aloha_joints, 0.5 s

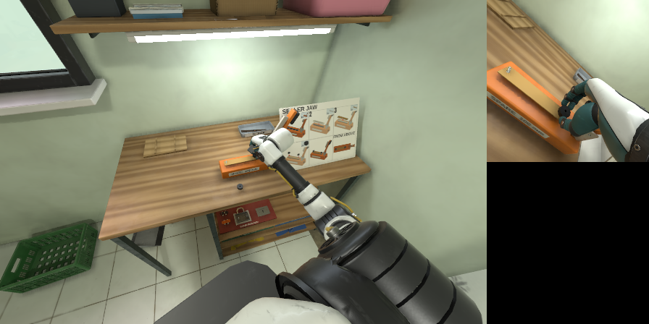R joints 10 37 102 25 -64 19, 517 -432 885, 15 -2 -99, 97 -17 15, 20, tips 14 29 124, 24 64 125, 6 64 124, -10 40 63, -21 39 57. Torso joints 349. Base. Head -34 45. Camera 75 -51 1449, 56 -39 -73, -56 -83 2
[0.168, 0.653, 1.788, 0.441, -1.116, 0.327, 0.20, 0.014, 0.029, 0.124, 0.024, 0.064, 0.125, 0.006, 0.064, 0.124, -0.010, 0.040, 0.063, -0.021, 0.039, 0.057, 0.349, 0.000, 0.000, 0.000, -0.595, 0.787]

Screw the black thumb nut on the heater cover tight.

[0.426, 0.233, 1.521, -0.476, -1.531, 1.031, 0.04, 0.017, 0.049, 0.117, 0.022, 0.054, 0.122, 0.006, 0.056, 0.122, -0.010, 0.040, 0.059, -0.021, 0.039, 0.053, 0.349, 0.000, 0.000, 0.000, -0.592, 0.788]
